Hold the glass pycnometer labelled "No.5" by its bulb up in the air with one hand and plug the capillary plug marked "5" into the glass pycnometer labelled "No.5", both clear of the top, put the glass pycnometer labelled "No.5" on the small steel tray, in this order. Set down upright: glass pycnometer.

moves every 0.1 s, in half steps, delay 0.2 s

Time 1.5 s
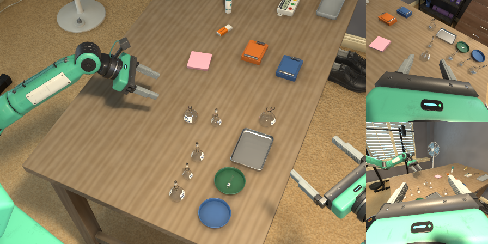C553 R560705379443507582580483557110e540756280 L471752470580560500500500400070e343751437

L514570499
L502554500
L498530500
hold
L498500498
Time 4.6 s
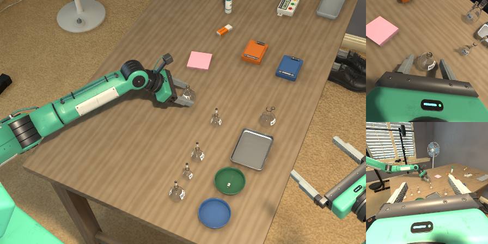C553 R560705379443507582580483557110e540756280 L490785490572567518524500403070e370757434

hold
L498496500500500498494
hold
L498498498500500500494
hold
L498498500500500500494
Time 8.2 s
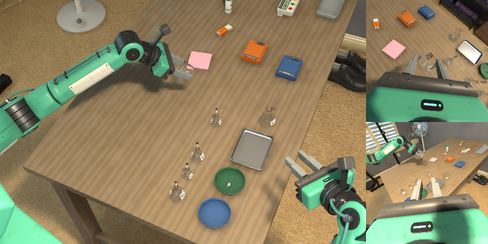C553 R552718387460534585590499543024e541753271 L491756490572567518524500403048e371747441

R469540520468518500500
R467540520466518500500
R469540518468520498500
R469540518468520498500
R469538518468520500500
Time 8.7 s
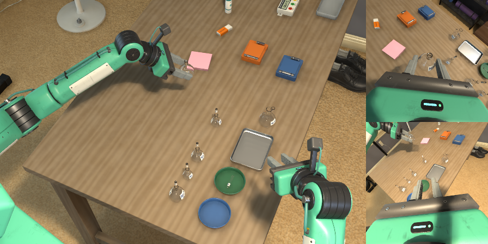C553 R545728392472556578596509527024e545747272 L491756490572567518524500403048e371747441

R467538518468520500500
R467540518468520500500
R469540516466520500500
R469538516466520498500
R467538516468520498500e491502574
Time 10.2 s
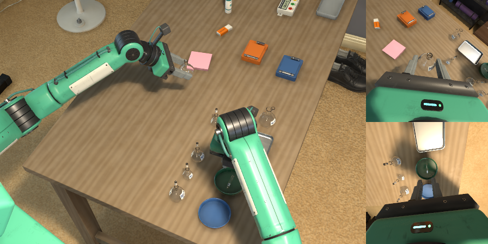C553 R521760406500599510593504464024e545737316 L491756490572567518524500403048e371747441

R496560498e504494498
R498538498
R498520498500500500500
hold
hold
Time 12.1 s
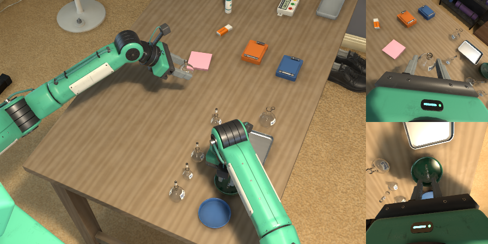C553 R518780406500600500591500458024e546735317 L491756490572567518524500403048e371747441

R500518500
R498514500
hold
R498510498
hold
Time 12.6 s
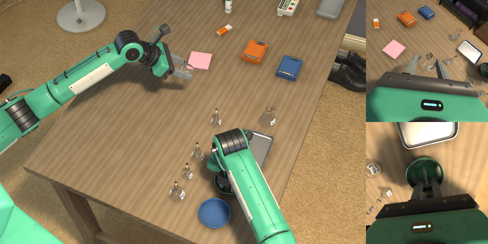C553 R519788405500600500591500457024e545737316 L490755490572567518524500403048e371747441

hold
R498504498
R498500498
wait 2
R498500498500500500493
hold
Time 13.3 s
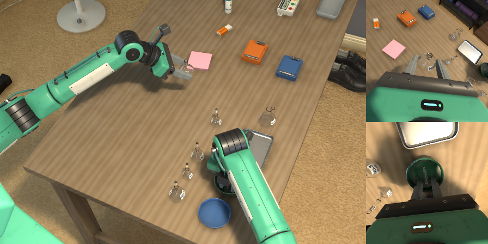C553 R519788405500600500591500457024e545737316 L491756490572567518524500403048e371747441

R500500498500502500493
hold
R498500498500500500497
hold
R498500498500500500497
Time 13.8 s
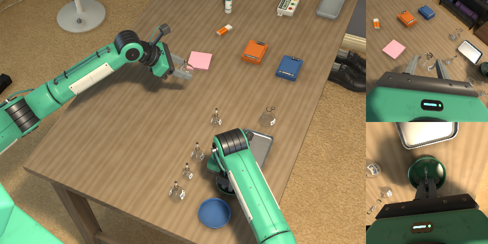C553 R519788405500600500590500457010e545738316 L490756490572567518524500403048e371747441

hold
R498498498
R500484498500500500504
R500468498
R498446498
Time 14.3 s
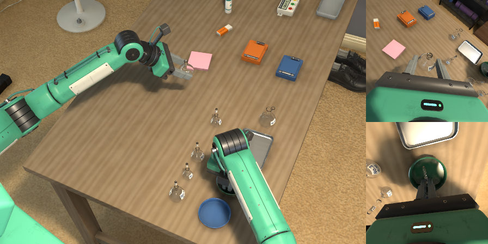C553 R519788405500600500590500457006e545738316 L491756490572567518524500403048e371747441

R498432498
R500420500
R498414500
R498420498e513448517
R500432498e515444513
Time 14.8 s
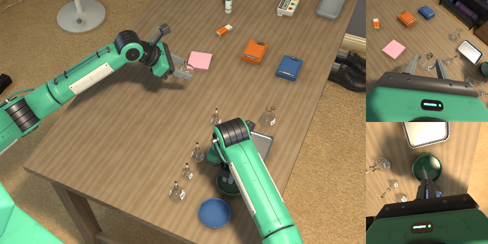C553 R519774405500600500590500457006e547732317 L491756490572567518524500403048e371747441

R500450498e511454509
R498466498e505472508
R498482498e502484506
hold
R500498498
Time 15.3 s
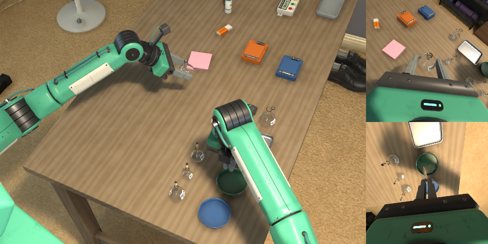C553 R519759405500600500590500457006e550721319 L491756490572567518524500403048e371747441

hold
hold
R498494502500504504500
R498490504501510510500
R500484506501516516500
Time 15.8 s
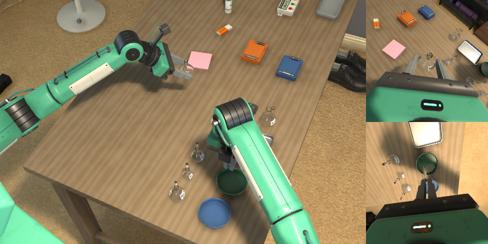C553 R519758405500600500590500457006e551720319 L491756490572567518524500403048e371747441

R500480506501520522500
R499476510500524526500
R499476512502526528500
R499476512502526528500
R499474512502526528500
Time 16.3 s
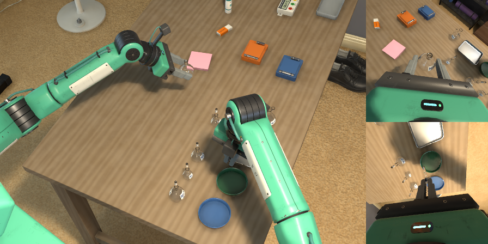C553 R519754407484599502582514444006e550721318 L491756490572567518524500403048e371747441

R499472512500526528500
R501472512500526528500
R499474514502526528500 L503494492500502500500
R499474514502526528500 L509492485500504500500
R501472512502526530500 L516490477500506500500
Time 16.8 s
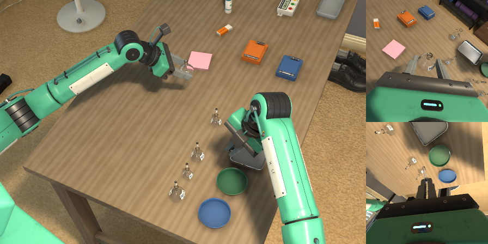C553 R519748410463592508563531429006e550723316 L491756490572567518524500403048e371747441

R501472512502526530500 L520488473500508500500
R501472514500528528500 L524484467500510500500
R503470514500528528500 L527484462500510500500
R503470514502526528500 L531482456500512500500e526490502
R503472514502526528500 L533482452500514500500
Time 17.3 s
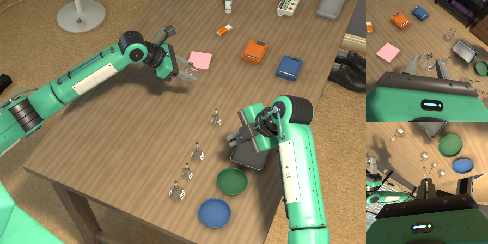C553 R520741414442578522531546417006e550727314 L495753485573567514519500402048e375746441

R503472516502526528500 L535480452500514498500
R503470516502526528500 L535480450500516498500
R503470516502526530500 L535478448500516500500
R503470514502526530500 L535480452500514500500
R503472514500526528500 L535480450500514500500
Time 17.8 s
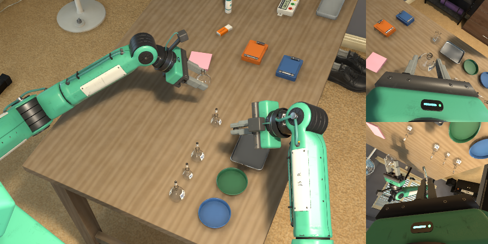C553 R521734419431562538498551414006e550731310 L504749473574567505506500400048e381745440

R505470514500526528500 L533480452500514500500
R505470516502528528500 L533480450500514500500e536484496
R505470516502528528500 L533482452500514500500
R505470514502526528500 L535478452500514500500
R507470514502526528500 L533478452500514500500
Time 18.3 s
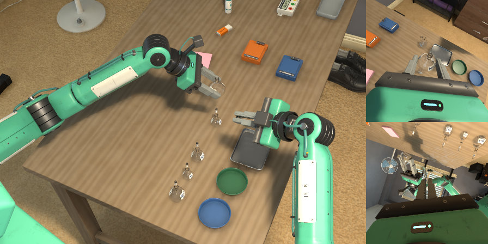C553 R523727423428544554468547418006e549736306 L513745462574567496495500400048e390742439

R507470516502526528500 L533480452502514498500
R507468516502526528500 L531482454500514498500
R507470516502526530500 L527484458500512500500
R509470515502526530500 L522484463500510500500
R509472515500526528500 L518486471500510500500
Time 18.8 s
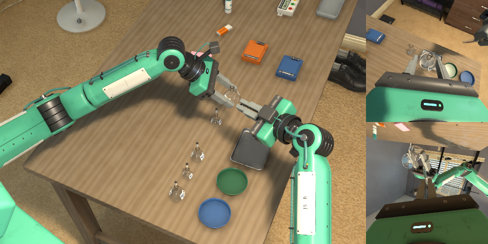C553 R525720427434526571439536430006e548740302 L523740449573567487482501402048e400739436

R509472515500528528500 L516488475500508500500
R509472515502528528500 L511490481500506500500
R509472513502526528500 L507492486
R507474512502522524500 L500496494
R505480514501520522500 L498498498
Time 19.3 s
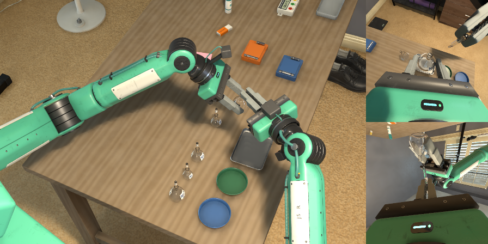C553 R529712431451508587415515450006e547742298 L529737441571567480473500404048e406736434

R499496520501516514500e495506512 L496498500
R492512528499508508500
R488520529500504504500
R488518525
R491512513
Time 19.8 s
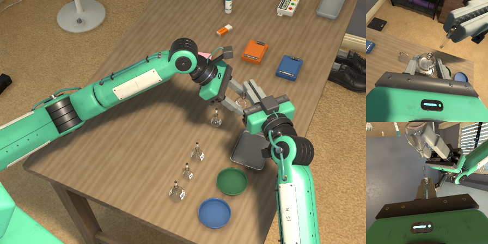C553 R530710436464500593407500464006e547743298 L530737440571567480473500404048e406736434

hold
R496498498
hold
hold
hold
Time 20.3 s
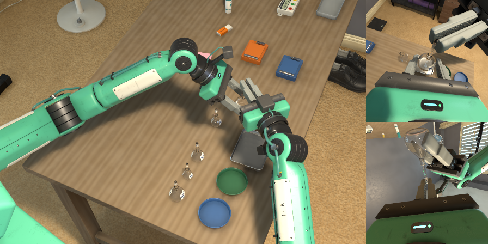C553 R529713440464500593407500464006e546745301 L530737440571567480473500404048e406736434

hold
R494496502
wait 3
R498502500
R498504500
R498504500
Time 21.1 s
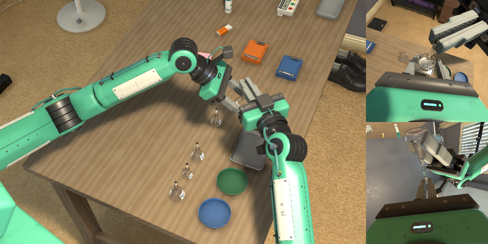C553 R529713440464500593407500464006e546744301 L530737440571567480473500404048e406736434

R498504500
R498506500
R496506500
hold
R496500498
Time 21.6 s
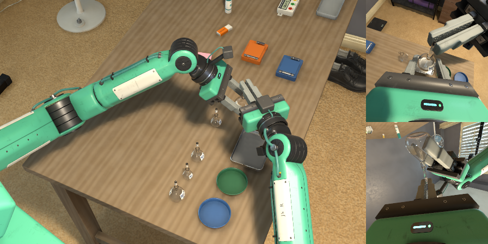C553 R529715440464500593407500464006e545745301 L530737440571567480473500404048e406736434

hold
hold
R496504500
R496508500
R496510500
R496512500
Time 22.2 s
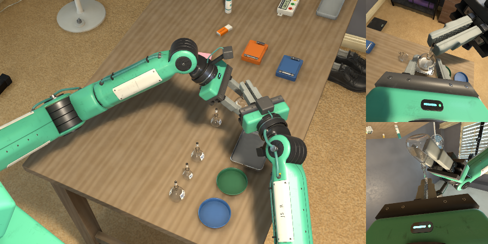C553 R529716440464500593407500464006e545746301 L530737440571567480473500404048e406736434

R496512500
R496512500
R496514500
R496514500
R496510500
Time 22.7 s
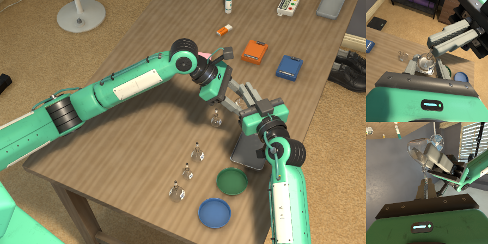C553 R529718440465499593407500465006e544748301 L530738440571568480473500404048e406736434

hold
hold
R496502500
R496496500
R496492500
R496492500
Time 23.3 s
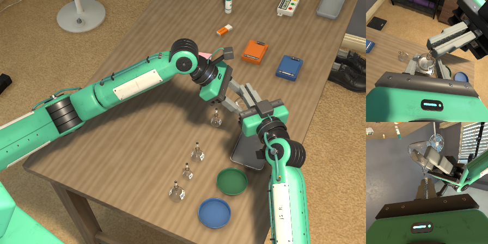C553 R529718440464499593407500464006e544748300 L530738440571568480473500404048e407736434

hold
hold
hold
R496496498500500500534
hold
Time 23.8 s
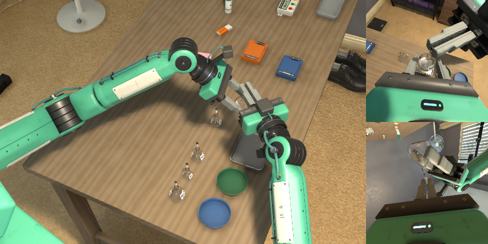C553 R529717440464500593407500464006e544747301 L530737440571567480473500404048e407736434

hold
R498498500
R500494494
R505486480
R510476463
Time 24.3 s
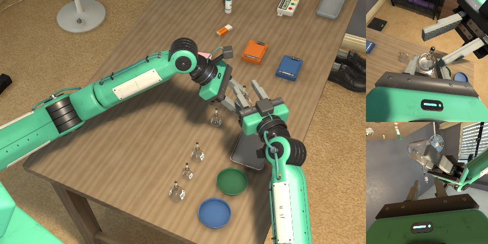C553 R529717440464500593407500464040e544747300 L530737440571567480473500404048e406736434

R515466447
R520456435 L502504496500498500500
R525448427 L510518495500494500500e504502494
R524448431 L521536489500490500500
R520452439 L529550488500484498500
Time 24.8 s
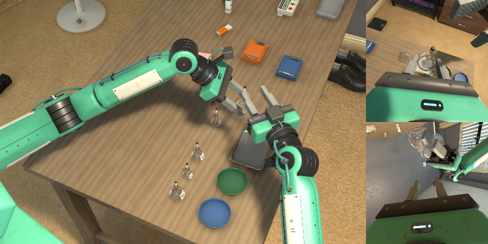C553 R534710428465500594406500465040e548743291 L530738440571567481474500404048e407737434

R515462453 L533566484500482498500
R508472466 L533578486500482498500
R503484480 L525588490500486500500
R499492492 L514592493500492500500e504534474
L504588498e497530482
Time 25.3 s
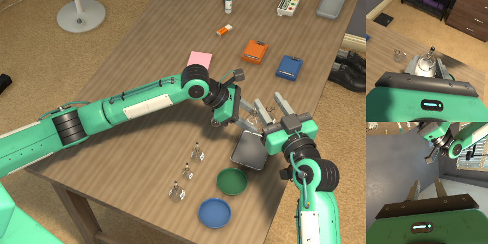C553 R539700415464500593407500464040e551737279 L539755437574567490487500401048e409743428

L498576500e497526482
L496558500e499520484
L498540498
L498526498
hold
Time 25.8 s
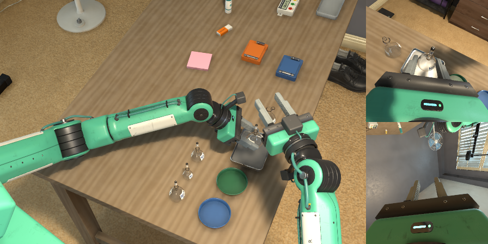C553 R539700415464500593407500464040e551737278 L540775436574567492489500401048e409750423

hold
hold
hold
L496512500
L496524500
L498528500
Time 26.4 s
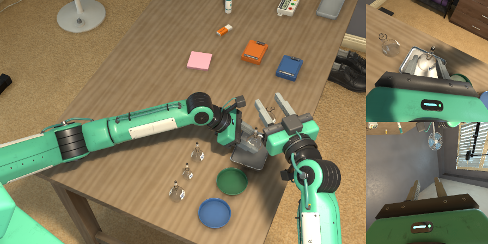C553 R539700415464500593407500464040e551737278 L540778436574567492489500401048e409752422

L498522500
L496518500
L496512500
L498506500
L498500498
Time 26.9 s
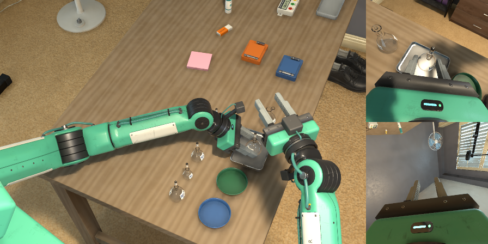C553 R539700415464500593407500464040e551737278 L540784436574567492489500401048e409754420

hold
hold
L498500500500498500522
hold
hold
hold
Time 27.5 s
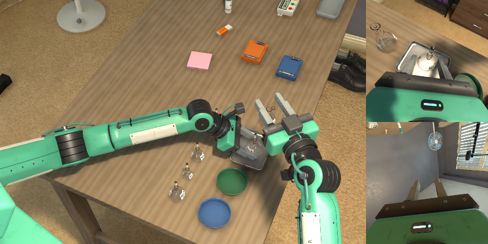C553 R539700415464500593407500464040e551737278 L540785436574567493490500400067e409754420

L494494500
L486482501
L476470500
L466460502e475494522
Re497506508 L462452502
L458444505
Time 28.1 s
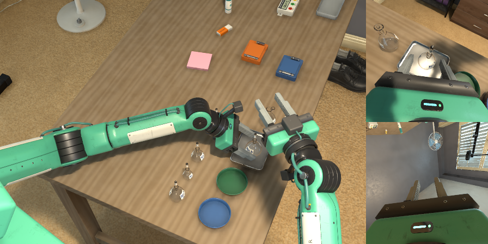C553 R539700415464500593407500464040e551737278 L538782436574567493490500400070e407755421

L456438503500502500500
L450428503
L448422503e473494520
L450424505e484508501
L458434503e497518486
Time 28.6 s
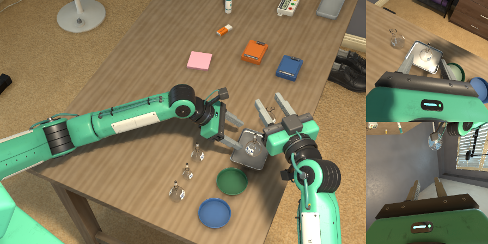C553 R539700415464500593407500464040e551737278 L527768437574567493490500401070e397753428

L470452502e503514486
L478468501e505510488
L488484501e505506492
hold
L498498500
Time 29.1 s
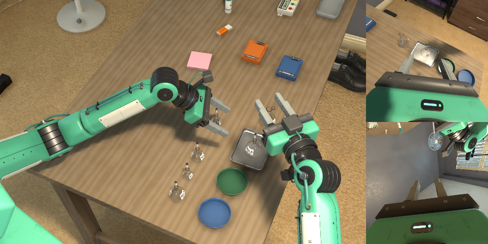C553 R539700415464500593407500464040e551737278 L518753438574567493490500401070e395756427

hold
hold
hold
hold
hold
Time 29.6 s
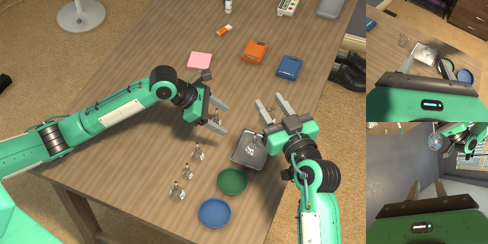C553 R539700415464500593407500464040e551737278 L517752438574567492490500401070e395756426

hold
hold
hold
hold
hold
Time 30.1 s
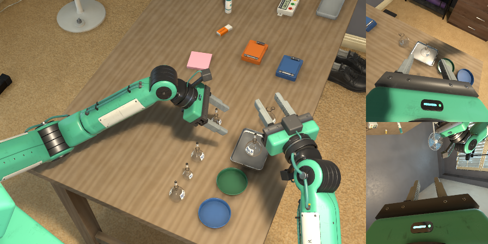C553 R539700415464500593407500464040e551737278 L517752438574567492490500401070e395756426

done
